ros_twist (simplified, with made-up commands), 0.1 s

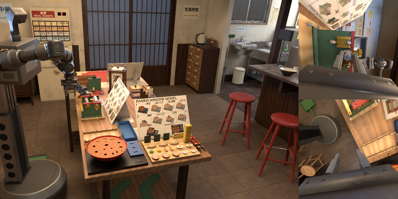R 430 -120 282, -1 1 -100, 100 0 -1, 49. L 496 233 131, 50 -87 4, -17 -4 99, 29. Base. Camera 885 -1792 941, 7 92 -38, 100 -5 4

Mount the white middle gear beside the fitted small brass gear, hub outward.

right_twist: {linear: {x: 0.000, y: 0.000, z: 0.000}, angular: {x: 0.00, y: 0.00, z: 0.00}}
right_gripper: {position: 0.049}
left_twist: {linear: {x: 0.000, y: 0.000, z: 0.000}, angular: {x: 0.00, y: 0.00, z: 0.00}}
left_gripper: {position: 0.035}
cmd_vel: {linear: {x: 0.000, y: 0.000}, angular: {z: 0.00}}
